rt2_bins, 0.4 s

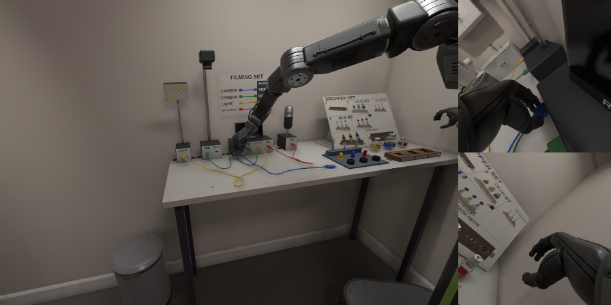R 461 -213 966, 72 -5 -69, 69 11 71, 30, tips 12 18 104, 20 61 105, 5 61 105, -8 33 56, -18 33 50. L 342 703 862, 5 4 -100, 39 -92 -2, 15, tips 11 -25 104, 20 -53 106, 4 -54 106, -9 -36 47, -18 -35 43. Base. Camera -534 620 1164, 93 14 -33, 14 -99 -4

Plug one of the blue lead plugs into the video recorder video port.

0 128 128 128 128 128 128 159 128 128 128 128 128 128 128 128 128 128 128 128 128 128 128 131 129 128 130 123 132 255 128 127 127 128 129 127 128 128 127 128 128 128 128 128 128 128 128 128
